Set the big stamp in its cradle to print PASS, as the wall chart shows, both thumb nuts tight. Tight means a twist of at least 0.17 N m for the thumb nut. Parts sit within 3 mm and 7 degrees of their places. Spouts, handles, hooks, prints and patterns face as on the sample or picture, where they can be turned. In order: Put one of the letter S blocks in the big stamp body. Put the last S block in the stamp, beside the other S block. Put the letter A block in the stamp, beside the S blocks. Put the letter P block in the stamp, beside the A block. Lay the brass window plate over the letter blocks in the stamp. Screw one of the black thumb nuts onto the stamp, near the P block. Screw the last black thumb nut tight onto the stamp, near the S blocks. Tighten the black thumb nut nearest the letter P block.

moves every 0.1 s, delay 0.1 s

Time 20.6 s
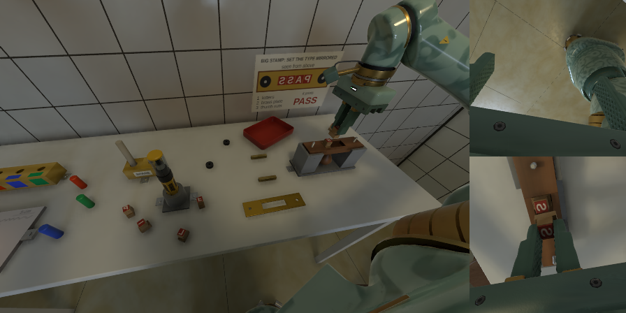C545 R574568338499600500482500598015e624540293 L380511210500600500586500552110e430489249 E469545

R502514500500501499500
R500511500
R500505500
hold
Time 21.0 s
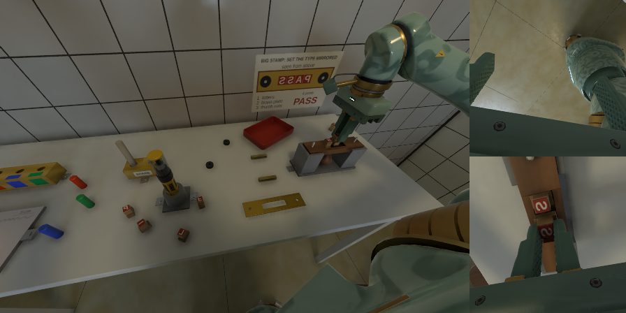C545 R574573338500600500483500599015e625540292 L380511210500600499586500552110e430489248 E469545

hold
R498502499
R497504499501500501500
R497505499
R499505500
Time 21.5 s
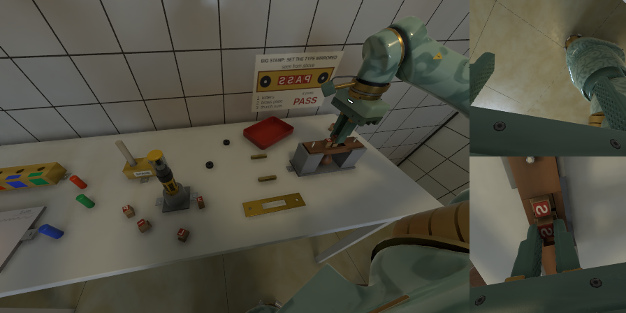C545 R574574338500600500483500599015e625541292 L380511210500600499586500552110e430489248 E469545

R499506500
R499506499
R499503499
hold
